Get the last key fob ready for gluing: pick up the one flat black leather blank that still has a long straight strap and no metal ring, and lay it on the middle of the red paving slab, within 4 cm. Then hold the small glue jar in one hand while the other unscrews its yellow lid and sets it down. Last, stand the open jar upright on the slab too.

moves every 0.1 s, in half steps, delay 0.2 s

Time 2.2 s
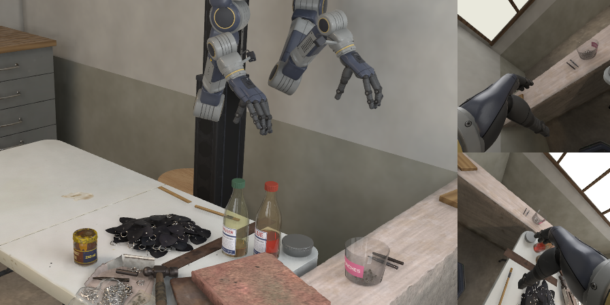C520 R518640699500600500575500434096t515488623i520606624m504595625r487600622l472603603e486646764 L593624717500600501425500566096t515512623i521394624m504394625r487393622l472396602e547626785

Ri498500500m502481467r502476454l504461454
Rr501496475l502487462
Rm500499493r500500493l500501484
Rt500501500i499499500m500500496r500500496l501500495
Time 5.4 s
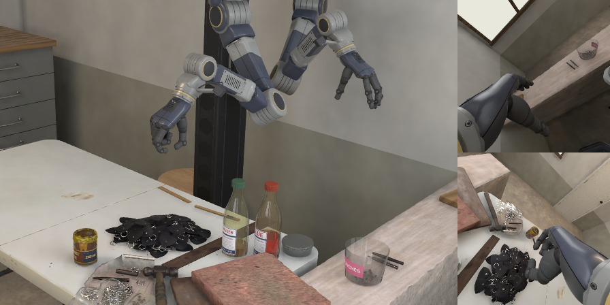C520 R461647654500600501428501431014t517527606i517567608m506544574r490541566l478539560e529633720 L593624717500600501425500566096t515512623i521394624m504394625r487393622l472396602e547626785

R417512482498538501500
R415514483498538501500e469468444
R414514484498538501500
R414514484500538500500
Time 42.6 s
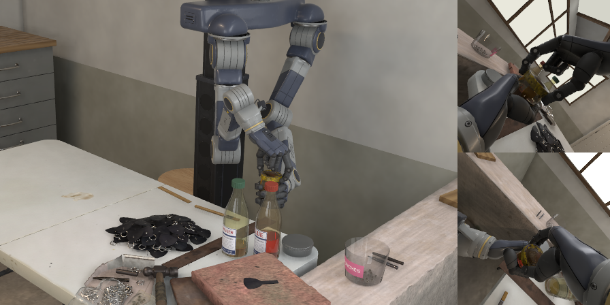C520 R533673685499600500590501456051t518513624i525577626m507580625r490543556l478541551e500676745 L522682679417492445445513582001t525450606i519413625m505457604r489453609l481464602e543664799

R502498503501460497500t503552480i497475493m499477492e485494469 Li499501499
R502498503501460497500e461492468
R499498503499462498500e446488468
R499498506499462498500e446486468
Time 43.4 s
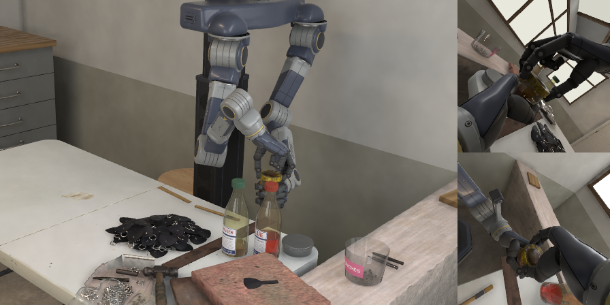C520 R533672686499600499599501512051t518513624i525577626m507580625r490543556l478541551e488672730 L522683679417493445445513582000t525450606i517414624m505457604r489454609l481464602e543664799

R499500503502462499500e466474465
R499498503500464500500e469474465
R499498503500466500500e474474467
R500496504500474500500e478478473
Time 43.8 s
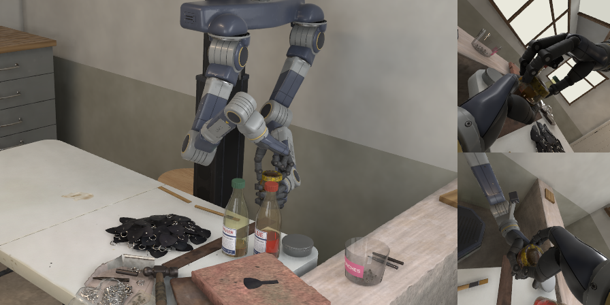C520 R532672686500600500591500540051t517513624i525577626m507580625r490543556l478541551e479667723 L522683679417492445445512583000t525450606i517414624m505457604r489454609l481464602e543664799

R502490503500488500500
R502488503e488488489
hold
hold
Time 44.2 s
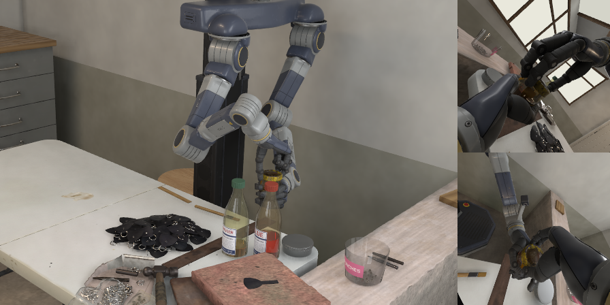C520 R532672686500600500582500557051t516513624i525577626m507580625r490543556l478541551e475663717 L522683679417492445445512582000t525450606i517414624m505457604r489454609l481464602e543664799

hold
R502492503
R499482503e489490490
R492472503500506500500e484486489
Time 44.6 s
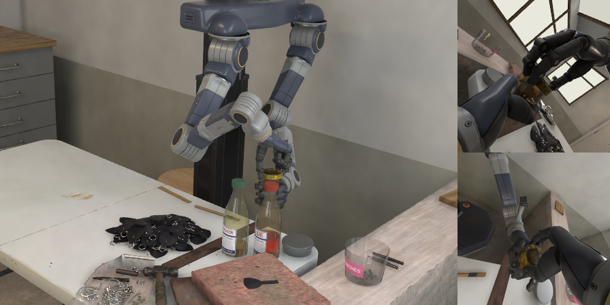C520 R532671686500600500582500557051t516513624i525577626m507580625r490543556l478541551e474662716 L522683679417492445445512583000t525450606i517414624m505457604r489454609l481464602e543664799

R483466499500516500500
R469476496500526500500
R461490494500532500500
R455498493500536500500
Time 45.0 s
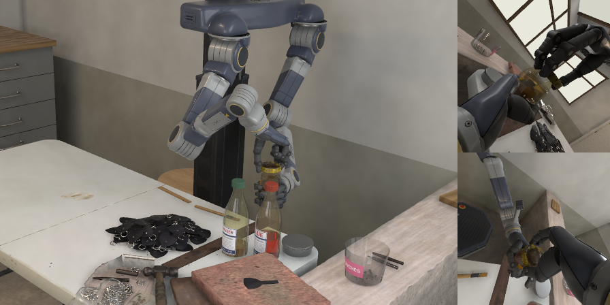C520 R530665685500600500587500550051t515513624i525577626m507580625r490543556l478541551e471659715 L521683678417492446445512583000t525450606i517414624m505457604r489454609l481464602e543664799

R455498493500538500500
R455498493500538500500
R455498493500536500500
R454498491498536501500
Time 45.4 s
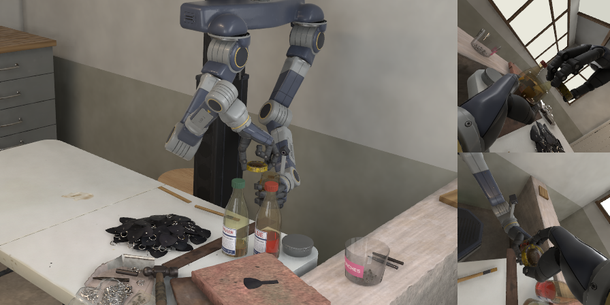C520 R520665683501600500597499525051t515513624i525577626m507580625r490543556l478541551e469663722 L521683678417492445445512583000t525450606i517414624m505457604r489454609l481464602e543664799

R453498490499536503500
R451500491501536502500
R450502489500536500500
R446504487500538500500e494506528
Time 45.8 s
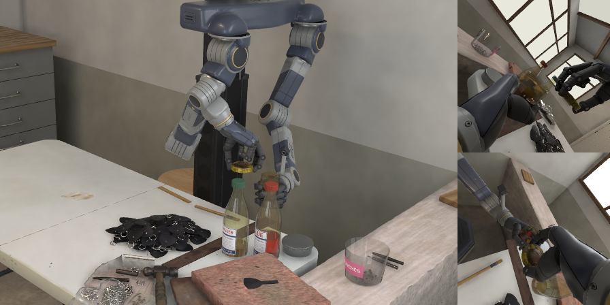C520 R509665680500600500600500494051t515513624i525577626m507580625r490543556l478541551e468666731 L521683679417492445445512583000t525450606i517414624m505457604r489454609l481464602e543664799

R442504483498538501500
R437508479498536501500e508508516
R432512475500536500500e522512505
R426516469500536500500e527512497
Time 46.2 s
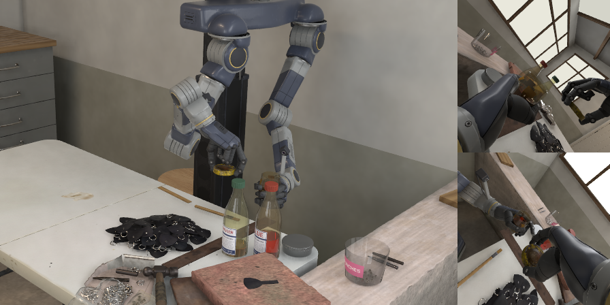C520 R498666676500600500595500469051t515513624i525577626m507580625r490543556l478541551e467667735 L521683679417492445445512583000t525450606i517414624m505457604r489454609l481464602e543664799

R417520463498536501500t507552480i496475493m499475491e522508490
R410524460499536503500e510502489
R410524460501536502500e503498486
R409524458498536501500e504494481
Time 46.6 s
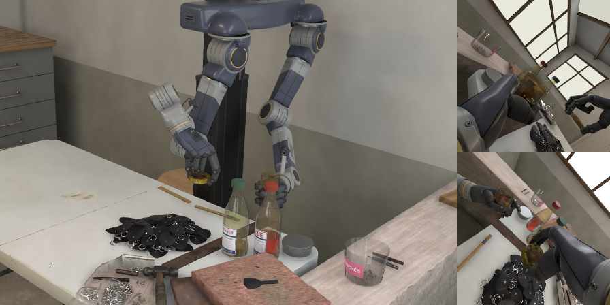C520 R481670669501600500583499444051t516513624i525577626m507580625r490543556l478541551e472669735 L521683678417492445445512583000t525450606i517414624m505457604r489454609l481464602e543664799

R409524458498536501500e500492478
R409524458499536503500e492490479
R408524456499536503500e491488475
R408524456498536501500e490486473
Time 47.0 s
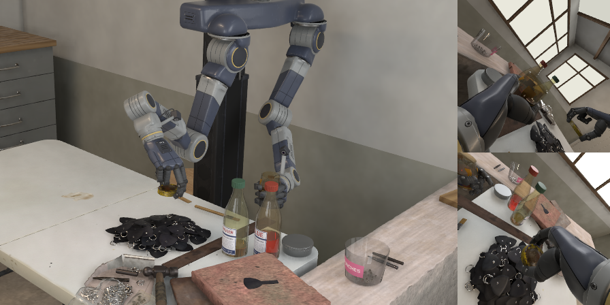C520 R459677658501600501562500422051t517513624i524577626m507580625r490543556l478541551e472667730 L521683678417492445445512583000t525450606i517414624m505457604r489454609l481464602e543664799

R408522456498536501500e485482476
R408522456498538504500e488480470
R408522456498538504500e487478468
R411524457498536501500
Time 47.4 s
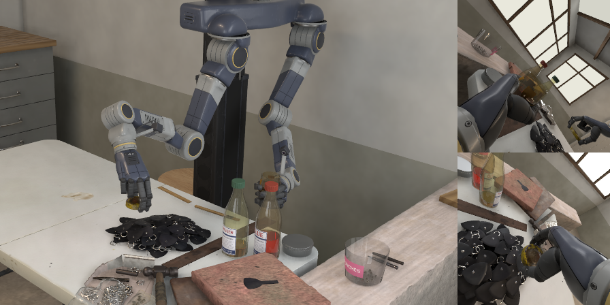C520 R438683648501600501538500408051t517513624i524577626m507580625r490543556l478541551e469664724 L521683678417492445445512583000t525450606i517414624m505457604r489454609l481464602e543664799

R413528460498534501500
R427540468499526503500t503552480m499476492
R446554475498518504500
R464562485
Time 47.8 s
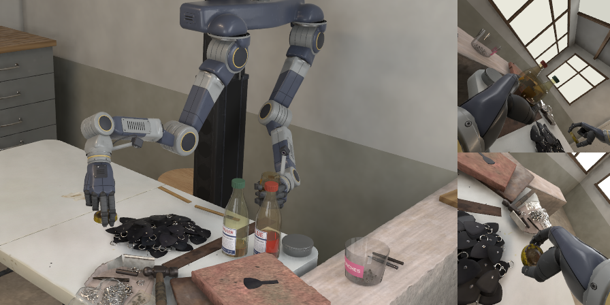C520 R422689640501600501517501401051t517513624i524577626m507580625r490543556l478541551e465659719 L521683678417492445445512583000t525450606i517414624m505457604r489454609l481464602e543664799

R479562492
R491550496498502501500
R497534499
R500520500498500501500
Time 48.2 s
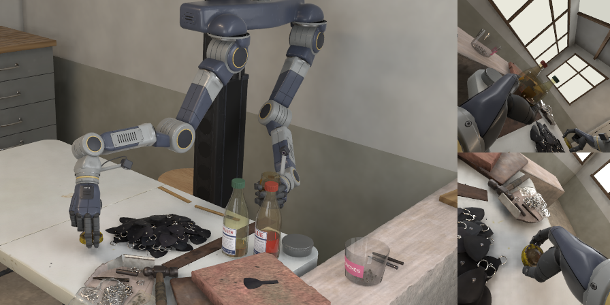C520 R415703637501600501512500401051t516513624i524577625m507580625r490543556l478541551e463656717 L521683678417492445445512583000t525450606i517414624m505457604r489454609l481464602e543664799

R501512502
hold
hold
R499500503t503540489i497481496m499481495
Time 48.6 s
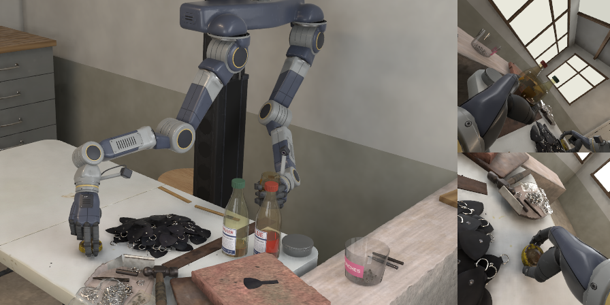C520 R415707637500600500511500401051t516513624i524577625m507580625r490543556l478541551e463656717 L521683678417492445445512583000t525450606i517414624m505457604r489454609l481464602e543664799

Rt501514498i499493499m500493499
Rt500499500i500501500m500501500
Rt500498500i500502500m500502500
Rt500498500i500504500m500504500
Rt500498499i500505500m500504500
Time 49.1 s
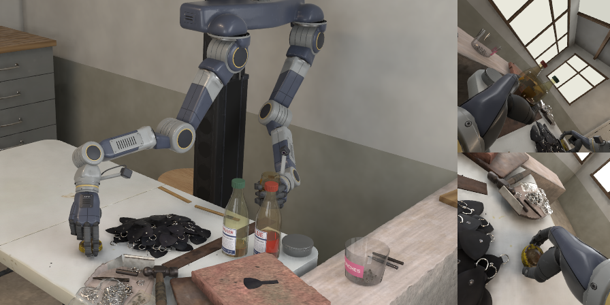C520 R415707637500600500511500401054t516510624i524578625m507581625r490543556l478541551e463656717 L521683679417492445445512583000t525450606i517414624m505457604r489454609l481464602e543664799

Rt500490499i500513500m500513500r500498504l500499501
Rt500488499i499520499m500520499r500499503l501498505
Rt500492500i499519498m499521499r500498507l500499504
Ri499506500m499516499l500499503
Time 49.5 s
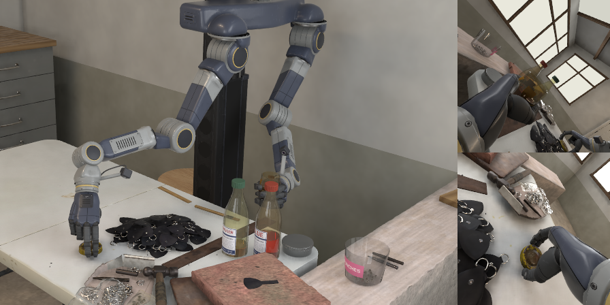C520 R415707637500600500511500401063t516507624i524583626m507586625r490542557l478541551e463656717 L521683679417492445445512583000t525450606i517414624m505457604r489454609l481464602e543664799

Rt500501501i500496501r500500504l500500502
Rm500503500r500500502
Rm500498500r500500503l501500504
Rm500487501
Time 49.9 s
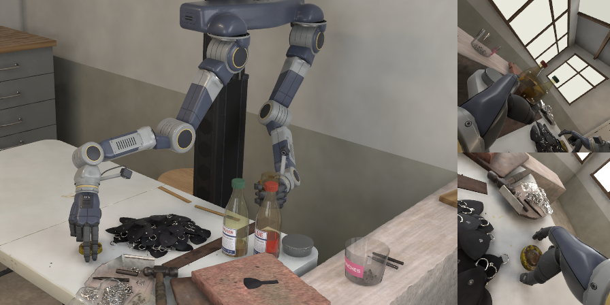C520 R415708637500600500511500401089t515499624i523598625m506607624r490541563l478539556e463656717 L521683678417492445445512583000t525450606i517414624m505457604r489454609l481464602e543664799

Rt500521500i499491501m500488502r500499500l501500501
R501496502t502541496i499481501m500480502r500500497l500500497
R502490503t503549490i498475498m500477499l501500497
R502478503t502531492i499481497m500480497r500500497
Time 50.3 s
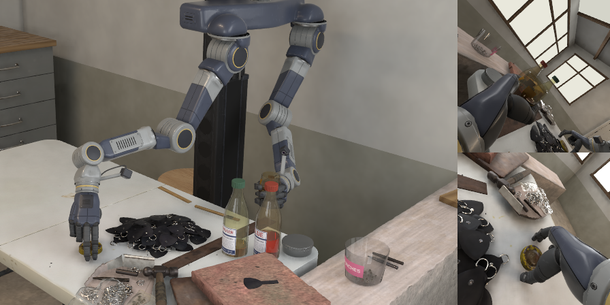C520 R415707637500600500511500401079t515503625i524593626m506599625r490540566l479539559e463656717 L521683678417492445445512583000t525450606i517414624m505457604r489454609l481464602e543664799

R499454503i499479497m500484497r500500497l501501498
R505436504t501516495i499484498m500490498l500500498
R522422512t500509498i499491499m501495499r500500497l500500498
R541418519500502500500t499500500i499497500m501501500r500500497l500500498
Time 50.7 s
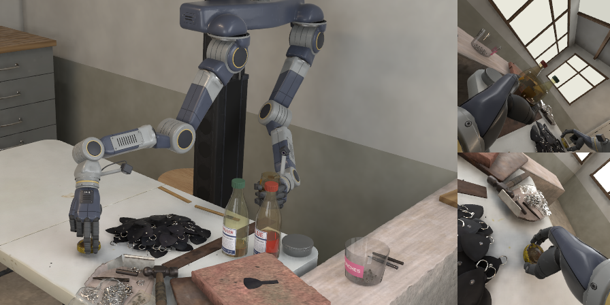C520 R415703637500600500511500401050t516521624i524583626m505589625r490540562l479540556e463656717 L521683678417492445445512583000t525450606i517414624m505457604r489454609l481464602e543664799

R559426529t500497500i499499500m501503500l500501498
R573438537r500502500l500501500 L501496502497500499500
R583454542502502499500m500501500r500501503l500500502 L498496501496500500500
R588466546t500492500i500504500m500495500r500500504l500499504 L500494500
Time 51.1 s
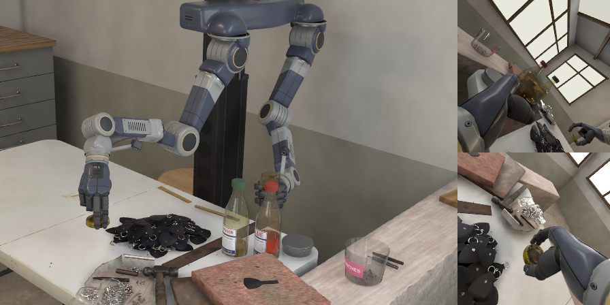C520 R423686640499600499510499400054t515517624i524582625m506589625r490540559l479540553e467660719 L521683678417492445445512583000t525450606i517414624m505457604r489454609l481464602e543664799

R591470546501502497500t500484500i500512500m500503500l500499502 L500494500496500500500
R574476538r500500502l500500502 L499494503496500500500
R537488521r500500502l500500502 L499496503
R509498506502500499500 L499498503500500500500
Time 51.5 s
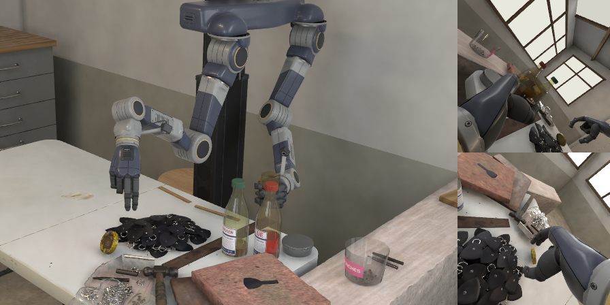C520 R442678649499600499508499400062t515510624i523585626m506588625r490540562l478540556e476668726 L521682678417490446445514582000t525450606i517414624m505457604r489454609l481464602e543663797

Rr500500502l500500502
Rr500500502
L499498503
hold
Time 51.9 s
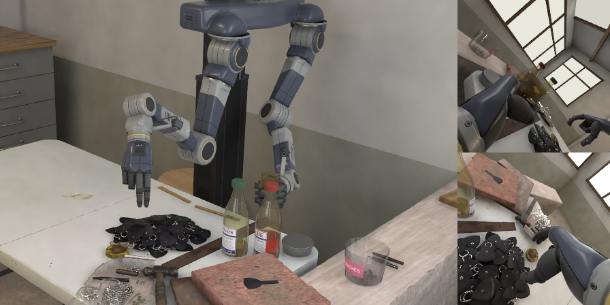C520 R446677652500600500508500400078t515501624i523593625m506593625r490541564l478540558e479669727 L521682678417489446445515582000t525450606i517414624m505457604r489454609l481464602e543663797

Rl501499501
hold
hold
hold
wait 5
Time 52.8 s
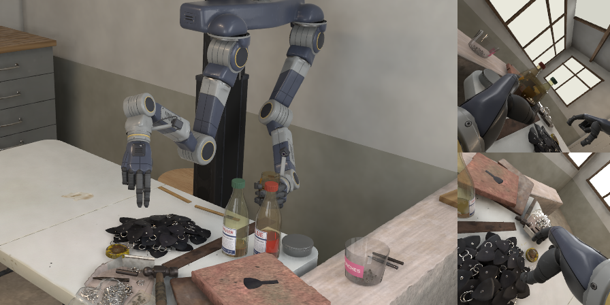C520 R447677652500600500508500400078t515500624i523593625m506593625r490540566l479539560e478669727 L521682678417489446445515582000t525450606i517414624m505457604r489454609l481464602e543663797

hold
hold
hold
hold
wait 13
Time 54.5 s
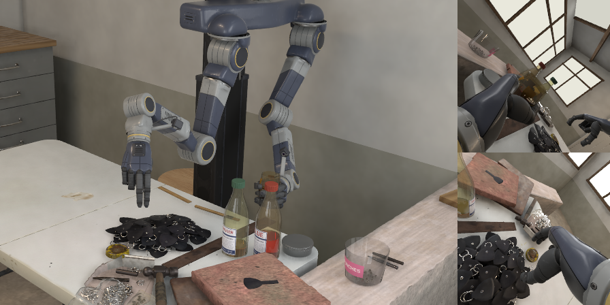C520 R447677652500600500508500400078t515500624i523593625m506593625r490540566l479539560e478669727 L521682678417489446445515582000t525450606i517414624m505457604r489454609l481464602e543663797

hold
hold
hold
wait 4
R513494509
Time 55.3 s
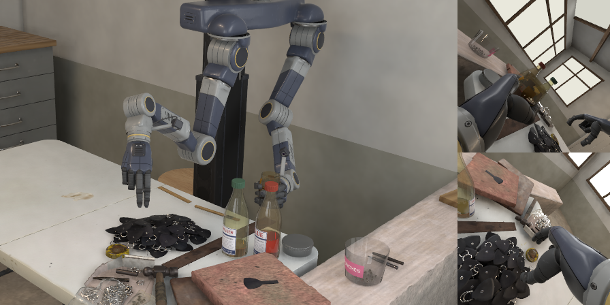C520 R447677652500600500508500400078t515500624i523593625m506593625r490540566l479539560e478669727 L521682678417489446445515582000t525450606i517414624m505457604r489454609l481464602e543663797

R527490516500498500500 L501496502498500501500
R550484527500496500500
R571476538500494500500 L501496502497500499500
R585472543500492500500 L499496503496500500500
